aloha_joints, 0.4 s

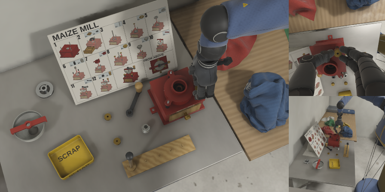R joints 107 56 -121 125 -71 -3 -6, 590 -334 142, 0 0 -100, -95 30 0, 14, tips 0 -19 176, 15 17 177, -15 17 177. Torso joints 765. Base. Camera 249 66 1213, 35 -19 -92, -50 -86 -1
[1.859, 0.983, -2.119, 2.189, -1.231, -0.045, -0.108, 0.09, 0.000, -0.019, 0.176, 0.015, 0.017, 0.177, -0.015, 0.017, 0.177, 0.765, 0.000, 0.000, 0.000]

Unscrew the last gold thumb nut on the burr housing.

[1.883, 0.973, -2.151, 2.194, -1.209, -0.046, -0.912, 0.00, 0.000, -0.008, 0.172, 0.015, 0.009, 0.174, -0.015, 0.010, 0.174, 0.765, 0.000, 0.000, 0.000]
